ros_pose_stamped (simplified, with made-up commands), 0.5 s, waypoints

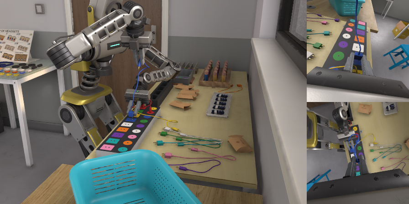R 369 -190 1066, -8 34 -94, 97 23 0, 11. L 298 -148 816, 20 -84 -51, -97 -23 0, 22. Base. Camera 982 -1195 1320, -45 82 -34, 88 48 0
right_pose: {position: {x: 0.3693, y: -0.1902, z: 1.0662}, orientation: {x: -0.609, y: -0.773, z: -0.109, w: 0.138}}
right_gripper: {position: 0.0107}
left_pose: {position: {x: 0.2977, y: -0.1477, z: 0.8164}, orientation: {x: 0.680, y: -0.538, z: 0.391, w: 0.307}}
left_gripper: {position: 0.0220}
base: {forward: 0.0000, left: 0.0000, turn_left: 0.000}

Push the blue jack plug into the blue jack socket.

right_pose: {position: {x: 0.3693, y: -0.1900, z: 1.0668}, orientation: {x: -0.609, y: -0.773, z: -0.109, w: 0.137}}
right_gripper: {position: 0.0000}
left_pose: {position: {x: 0.2987, y: -0.1496, z: 0.8126}, orientation: {x: 0.681, y: -0.538, z: 0.390, w: 0.307}}
left_gripper: {position: 0.0000}
base: {forward: -0.0001, left: 0.0001, turn_left: 0.000}
